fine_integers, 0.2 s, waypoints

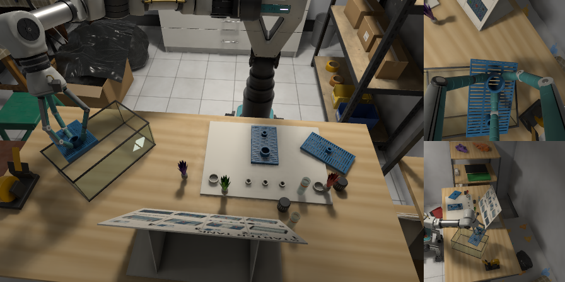R 695 -537 213, 32 20 -93, 46 -89 -3, 29, tips 0 -20 199, 19 11 199, -18 11 199. Base. Camera 1099 -83 795, -61 -10 -79, -14 99 -2
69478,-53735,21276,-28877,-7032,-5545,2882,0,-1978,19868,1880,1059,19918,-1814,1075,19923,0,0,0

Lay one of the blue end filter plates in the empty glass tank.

70720,-55556,20190,-28486,-8285,-6099,1422,0,-202,19318,-520,-341,18918,629,-289,18927,4,46,1
